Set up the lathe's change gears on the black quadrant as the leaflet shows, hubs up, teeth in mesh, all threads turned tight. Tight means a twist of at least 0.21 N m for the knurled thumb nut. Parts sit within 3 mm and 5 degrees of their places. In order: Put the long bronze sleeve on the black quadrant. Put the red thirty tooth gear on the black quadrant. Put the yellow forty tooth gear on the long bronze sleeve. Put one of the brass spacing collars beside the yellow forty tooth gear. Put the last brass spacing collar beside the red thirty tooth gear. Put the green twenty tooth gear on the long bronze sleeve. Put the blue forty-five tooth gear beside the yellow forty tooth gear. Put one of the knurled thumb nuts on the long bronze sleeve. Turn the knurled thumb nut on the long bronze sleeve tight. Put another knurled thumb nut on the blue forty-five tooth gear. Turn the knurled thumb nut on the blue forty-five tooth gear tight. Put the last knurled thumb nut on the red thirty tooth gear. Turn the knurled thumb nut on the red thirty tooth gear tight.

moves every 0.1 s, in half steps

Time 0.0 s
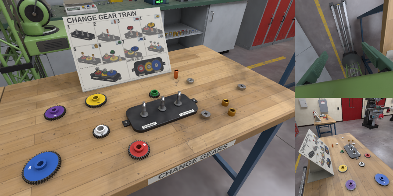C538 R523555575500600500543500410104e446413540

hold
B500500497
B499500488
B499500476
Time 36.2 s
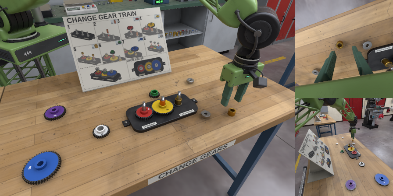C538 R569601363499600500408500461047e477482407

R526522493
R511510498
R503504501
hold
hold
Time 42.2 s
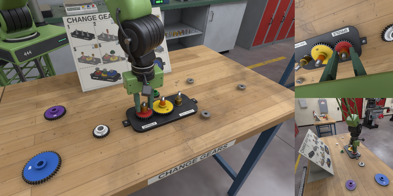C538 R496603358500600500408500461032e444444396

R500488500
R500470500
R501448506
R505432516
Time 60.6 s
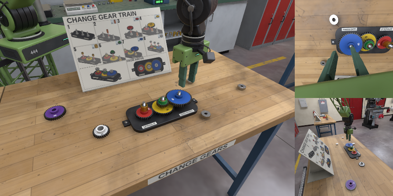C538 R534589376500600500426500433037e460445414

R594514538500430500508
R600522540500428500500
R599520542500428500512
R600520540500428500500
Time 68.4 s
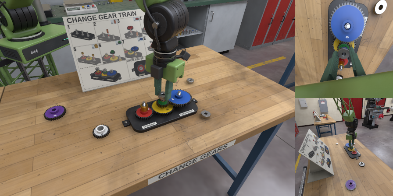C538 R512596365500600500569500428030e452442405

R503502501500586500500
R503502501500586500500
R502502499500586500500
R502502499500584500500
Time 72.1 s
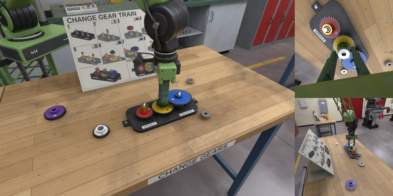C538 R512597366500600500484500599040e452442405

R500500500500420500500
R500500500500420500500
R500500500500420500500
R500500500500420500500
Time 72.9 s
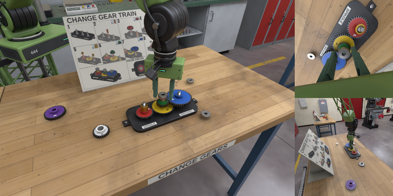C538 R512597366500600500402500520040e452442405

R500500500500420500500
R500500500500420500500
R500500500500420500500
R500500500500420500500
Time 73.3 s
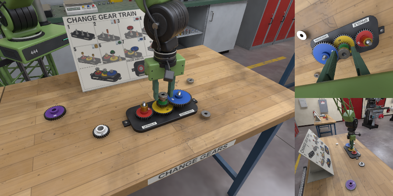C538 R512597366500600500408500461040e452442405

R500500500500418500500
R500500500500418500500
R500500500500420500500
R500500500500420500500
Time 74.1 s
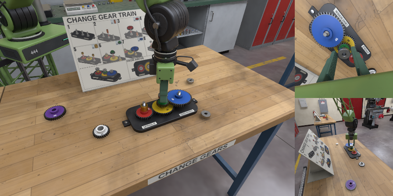C538 R512597366500600500496500400040e452442405

R500500500500416500500
R501500502500416500500
R500500500500416500500
R500500500500418500500
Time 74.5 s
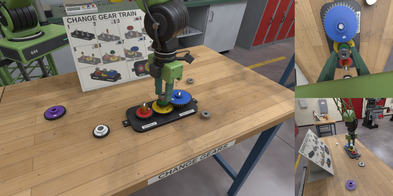C538 R512597366500600500562500422040e452442405

R500500500500420500500
R500500500500420500500
R500500500500418500500
R500500500500418500500
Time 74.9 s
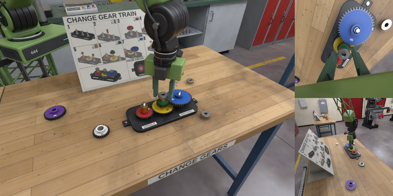C538 R512597366500600500596500471040e452442405

R500500500500420500500
R500500500500420500500
R500500500500420500500
R500500500500420500500
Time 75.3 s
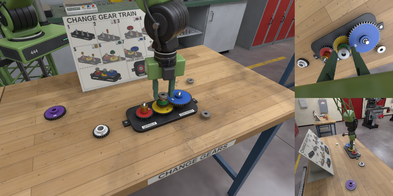C538 R512597366500600500595500530040e452442405

R500500500500418500500
R502500499500428500500
R502500499499460498500
R500500500
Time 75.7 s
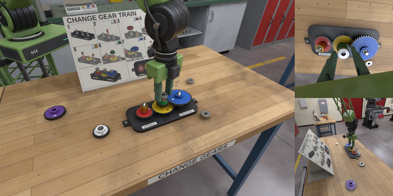C538 R512597366500600500571500571040e452443405

hold
R500500500501500502460
hold
R500500500500500500500
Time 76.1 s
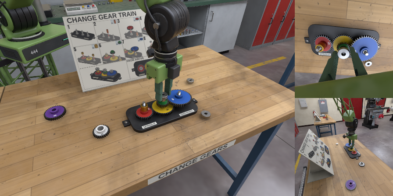C538 R512597365500600500570500571030e452443405

hold
R500500500
hold
hold
R500500500500534500500
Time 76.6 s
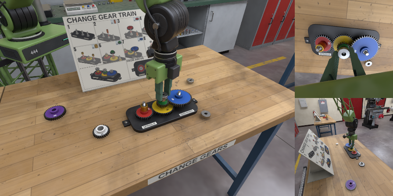C538 R512597365500600500572500569030e452443405

R500500500500568500500
R501500502500580500500
R501500502500580500500
R501500502500580500500
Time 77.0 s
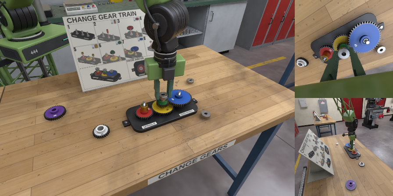C538 R512597365500600500599500517030e452443405

R500500500500580500500
R501500502500582500500
R501500502500582500500
R501500502500580500500
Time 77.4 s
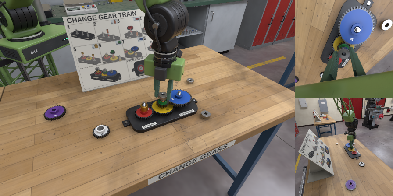C538 R512597365500600500594500465030e452442405

R501500502500580500500
R503500501500582500500
R503500501500584500500
R503500501500584500500
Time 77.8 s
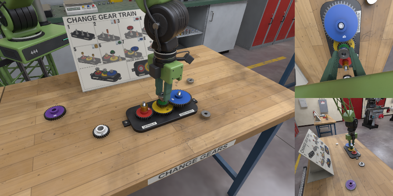C538 R512597365499600500550500413030e452443405

R503500501500584500500
R503500501500584500500
R503500501501582497500
R503500501501582497500
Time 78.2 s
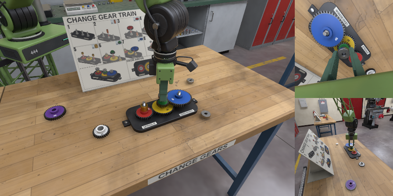C538 R512597366500600500490500400030e452443405

R503500501500582500500
R503500501500580500500
R503500501500580500500
R502500499499580498500
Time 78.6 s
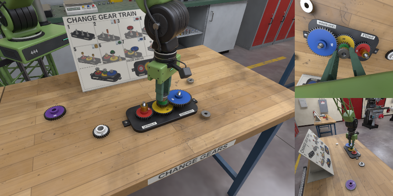C538 R512597366499600500435500424030e452443405

R502500499499580498500
R502500499500582500500
R503500501500582500500
R502500499499580498500
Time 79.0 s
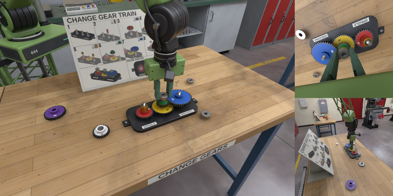C538 R512597366500600500403500474030e452443405

R502500499499580498500
R502500499500580500500
R502500499500582500500
R502500499499582498500
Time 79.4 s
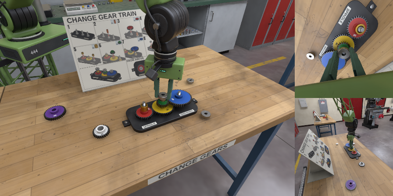C538 R512597366500600500406500534030e452443405

R502500499499580498500
R502500499500580500500
R502500499500580500500
R502500499499582498500
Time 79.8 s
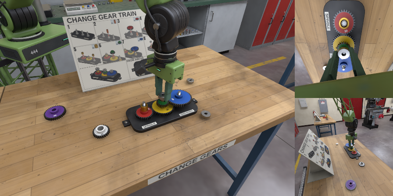C538 R512597366500600500441500581030e452443405

R502500499499582498500
R500500500500580500500
R500500500500580500500
R500500500499582498500
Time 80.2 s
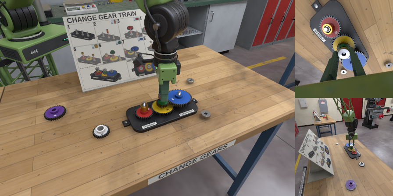C538 R512597366500600500490500599030e452443405

R500500500500582500500
R500500500500570500510
R500500500500540500500
hold
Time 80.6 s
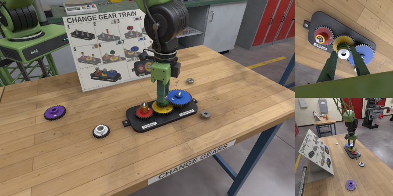C538 R512597366500600500537500593040e452443405

hold
hold
hold
R500500500500466500500
R500500500500434500500
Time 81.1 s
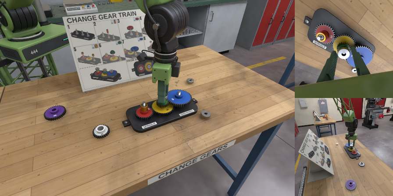C538 R512597366500600500521500598040e452443405

R500500500500420500500
R500500500500418500500
R500500500500420500500
R500500500500420500500
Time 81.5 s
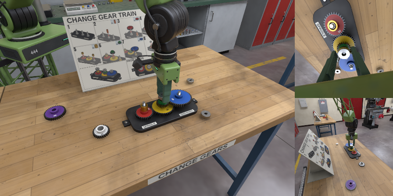C538 R512597366500600500469500595040e452443405

R500500500500420500500
R500500500500420500500
R500500500500418500500
R500500500500418500500
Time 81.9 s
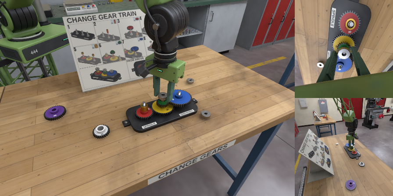C538 R512597366500600500416500555040e452443405

R500500500500420500500
R500500500500420500500
R500500500500420500500
R500500500500420500500
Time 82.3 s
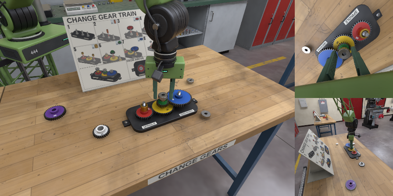C538 R512597366500600500400500498040e452443405

R500500500500420500500
R500500500500418500500
R500500500500418500500
R500500500500420500500
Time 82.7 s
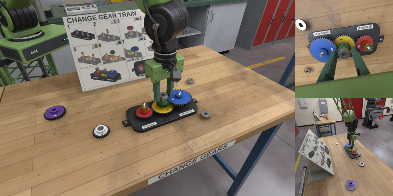C538 R512597366500600500419500441040e452443405

R500500500500420500500
R500500500500420500500
R500500500500420500500
R500500500500420500500
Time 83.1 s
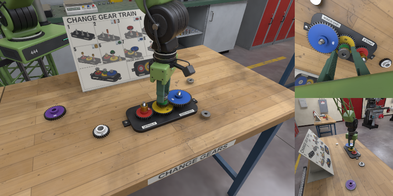C538 R512597366500600500466500406040e452443405

R500500500500418500500
R500500500500418500500
R500500500500418500500
R500500500500416500500
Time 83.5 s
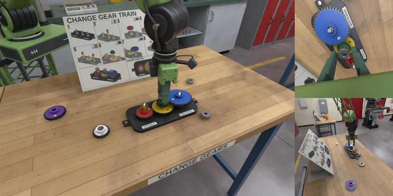C538 R512597366500600501527500404040e452443405

R500500500500416500500
R500500500500416500500
R500500500500416500500
R500500500500418500500
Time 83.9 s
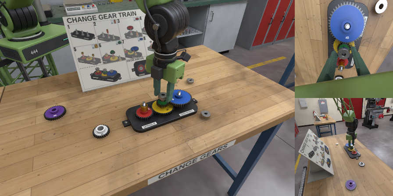C538 R512597366500600501578501438040e452443405

R500500500499420498500
R500500500499420498500
R500498500500420500500
R500500500498420501500
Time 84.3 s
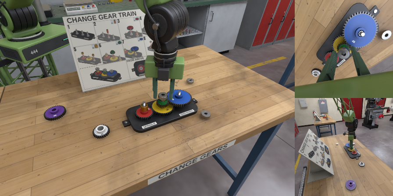C538 R512597365500600500600500493040e452443405

R500500500500420500500
R500500500500418500500
R500500500500418500500
R501500502500420500500
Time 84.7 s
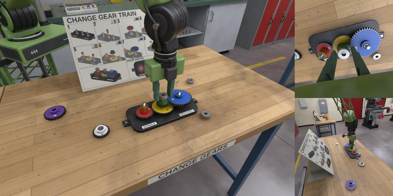C538 R512597366500600500586500551040e452443405

R500500500500430500500
R499500498500460500500
hold
R500500500500498500500
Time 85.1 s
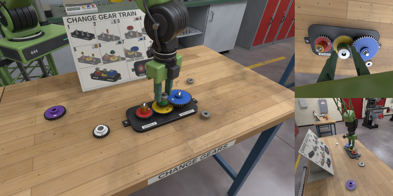C538 R512597365500600500570500571040e452443405

R500500500500500500460
hold
hold
hold
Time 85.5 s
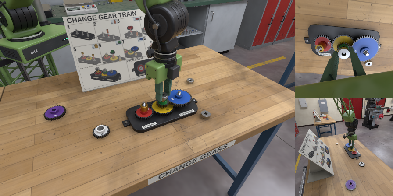C538 R512597365500600500570500571030e452443405

hold
hold
R500500500500534500500
R500500500500568500500
R500500500500580500500
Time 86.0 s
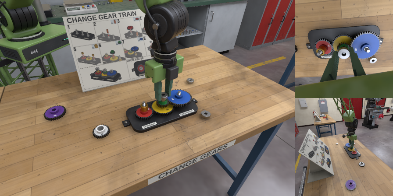C538 R512597365500600500586500552030e452443405

R500500500500580500500
R500500500500580500500
R501500502500580500500
R501500502500580500500
